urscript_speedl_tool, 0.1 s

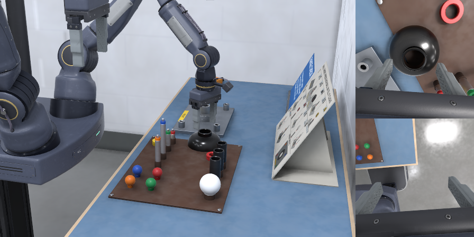R -175 253 987, 0 100 0, -24 0 -97, 110. L 95 633 1544, 0 100 0, -69 0 -73, 72. Base. Camera 1482, 0 37 93, 100 -1 0

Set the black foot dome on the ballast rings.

speedl(in_tool([0.000, 0.000, 0.000, 0.00, 0.00, 0.00]), a=5) # right
rq_move(0) # right
speedl(in_tool([0.005, 0.000, 0.081, 0.00, 0.00, 0.00]), a=5) # left
rq_move(88) # left
set_base([0.000, 0.000, 0.00])
